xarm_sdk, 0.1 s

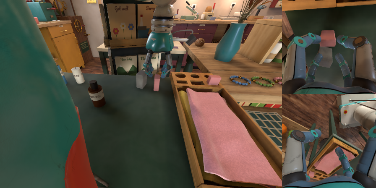R 360 -172 169, 0 2 -100, -57 82 1, 44, tips 0 -29 123, 96 0 109, 0 28 123, -95 0 110. L 391 310 78, 0 0 -100, -3 -100 0, 45, tips 0 29 123, 29 0 123, 0 -29 123, -29 0 123. Base. Head 52 38. Camera 129 68 252, 48 62 -62, 79 -61 0
right.set_servo_cartesian([360.0, -172.0, 169.4, 179.3, 0.5, -145.4])
right.set_gripper_position(297)
right.move_thumb(0.0, -29.0, 123.0)
right.move_index(96.0, 0.0, 108.6)
right.move_middle(0.0, 28.5, 122.9)
right.move_ring(-95.1, 0.0, 109.6)
left.set_servo_cartesian([391.1, 310.2, 77.6, -179.8, -0.1, -2.0])
left.set_gripper_position(304)
left.move_thumb(0.0, 29.4, 123.2)
left.move_index(29.3, 0.0, 123.1)
left.move_middle(0.0, -29.1, 123.2)
left.move_ring(-29.0, 0.0, 123.1)
base.move(0.0, 0.0, 0.0)
head.move(52.1, 38.2)

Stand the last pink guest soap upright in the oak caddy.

right.set_servo_cartesian([360.3, -172.0, 169.3, 179.3, 0.5, -145.4])
right.set_gripper_position(298)
right.move_thumb(0.0, -28.9, 123.0)
right.move_index(95.2, 0.0, 108.9)
right.move_middle(0.0, 28.8, 123.0)
right.move_ring(-96.0, 0.0, 108.9)
left.set_servo_cartesian([393.3, 312.0, 63.2, -179.8, -0.1, -2.0])
left.set_gripper_position(305)
left.move_thumb(0.0, 29.3, 123.2)
left.move_index(29.4, 0.0, 123.0)
left.move_middle(0.0, -29.3, 123.2)
left.move_ring(-28.8, 0.0, 123.0)
